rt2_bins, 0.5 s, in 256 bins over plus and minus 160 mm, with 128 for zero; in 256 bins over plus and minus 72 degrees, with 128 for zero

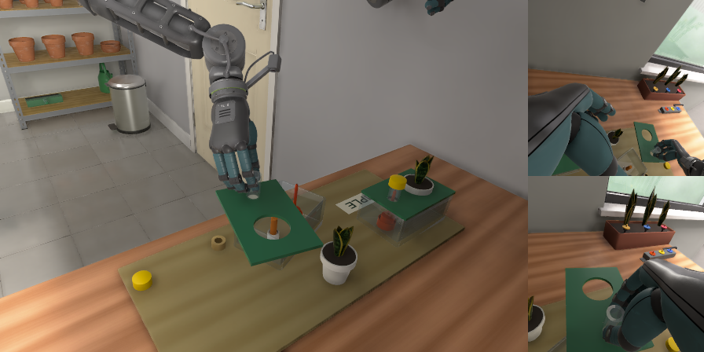R 507 -313 197, 24 22 -95, 70 -72 1, 17, tips 15 31 124, 21 64 126, 4 62 125, -12 58 122. L 485 25 488, -25 -78 -57, -96 11 27, 96, tips 15 12 123, 21 -106 124, 4 -106 125, -13 -107 122. Camera 942 -614 541, -68 50 -54, 57 82 4

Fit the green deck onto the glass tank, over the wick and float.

0 115 168 125 128 127 93 250 128 128 128 128 128 128 128 128 128 128 128 128 128 128 128 128 128 128 0 128 128 128 128 128 128 128 128 128 128 128 128
